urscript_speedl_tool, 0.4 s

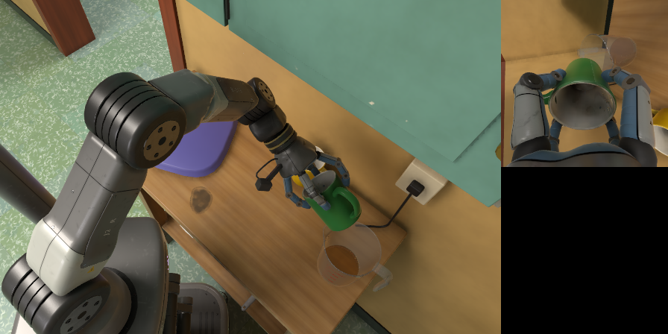R 157 672 323, 63 59 -50, 12 56 82, 70, tips 0 -41 123, 39 0 123, 0 42 123, -46 0 123. Camera 918, 2 87 49, 100 -2 0

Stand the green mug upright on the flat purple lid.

speedl(in_tool([0.101, 0.131, -0.166, -0.41, 0.41, -0.01]), a=5)
rq_move(143)
set_thumb([0.000, 0.000, 0.000])
set_index([-0.002, 0.000, 0.000])
set_middle([0.000, 0.000, 0.000])
set_ring([0.000, 0.000, 0.000])
